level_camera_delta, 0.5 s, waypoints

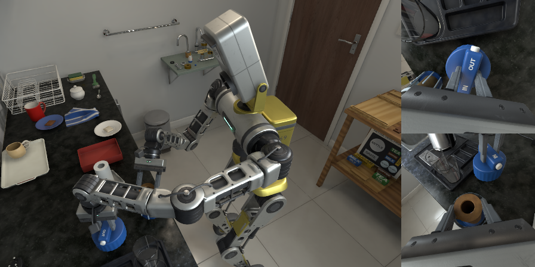R -210 745 573, -12 69 -72, -99 0 17, 57. L -325 760 433, 0 100 0, -100 0 -8, 31. Base. Camera 872, -1 64 77, 100 1 0

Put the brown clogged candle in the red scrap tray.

R500450500500500500494 L500499501500501500469 B500500500
